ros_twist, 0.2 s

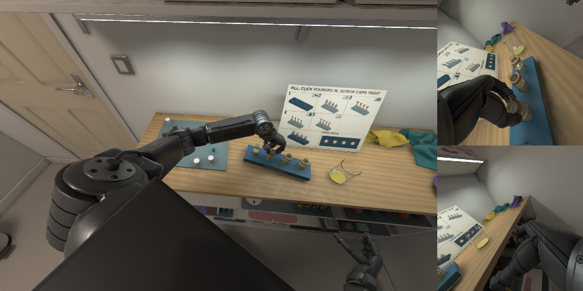R 411 -272 919, 77 54 -34, 57 -82 -1, 81, tips 13 -10 103, 18 89 104, 4 90 105, -11 90 102, -24 88 86. L 565 67 937, 0 1 -100, -68 73 1, 27, tips 12 -17 105, 20 -56 105, 5 -58 105, -8 -36 47, -18 -35 42. Base. Head 36 52. Camera 113 43 1472, 50 36 -79, 59 -81 0

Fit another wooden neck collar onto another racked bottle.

right_twist: {linear: {x: 0.000, y: 0.000, z: 0.000}, angular: {x: 0.00, y: 0.00, z: 0.00}}
right_gripper: {position: 0.081}
right_thumb: {thumb_x: 0.000, thumb_y: 0.000, thumb_z: 0.000}
right_index: {index_x: 0.000, index_y: 0.000, index_z: 0.000}
right_middle: {middle_x: 0.000, middle_y: 0.000, middle_z: 0.000}
right_ring: {ring_x: 0.000, ring_y: 0.000, ring_z: 0.000}
right_little: {little_x: 0.000, little_y: 0.000, little_z: 0.000}
left_twist: {linear: {x: 0.000, y: 0.000, z: 0.016}, angular: {x: 0.00, y: 0.00, z: 0.00}}
left_gripper: {position: 0.030}
left_thumb: {thumb_x: 0.000, thumb_y: 0.011, thumb_z: 0.000}
left_index: {index_x: 0.000, index_y: -0.017, index_z: 0.001}
left_middle: {middle_x: 0.000, middle_y: -0.016, middle_z: 0.001}
left_ring: {ring_x: 0.000, ring_y: 0.000, ring_z: 0.000}
left_little: {little_x: 0.000, little_y: 0.000, little_z: 0.000}
cmd_vel: {linear: {x: 0.000, y: 0.000}, angular: {z: 0.00}}
head: {pan: 0.00, tilt: 0.00}
